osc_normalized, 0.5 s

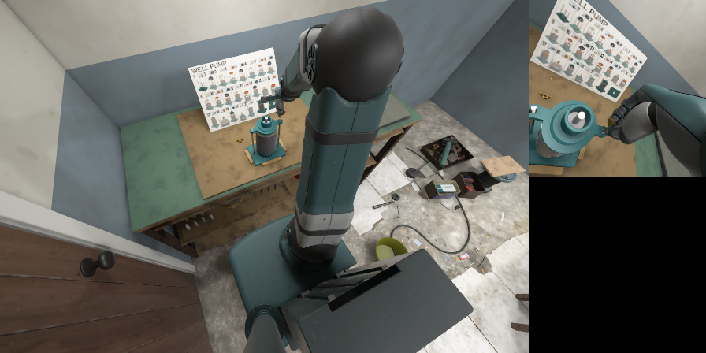R 546 -167 241, -1 0 -100, 94 -35 -1, 7, tips 16 34 124, 21 55 126, 4 56 126. Base. Head -24 60. Camera 2 145 797, 46 -21 -86, -41 -91 0

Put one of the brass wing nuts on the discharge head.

[0.008, -0.002, -0.032, 0.000, 0.000, 0.000, 1.00, -0.007, -0.009, 0.003, 0.001, 0.006, 0.002, -0.001, 0.007, 0.001, 0.000, 0.000, 0.000, 0.000, 0.000]
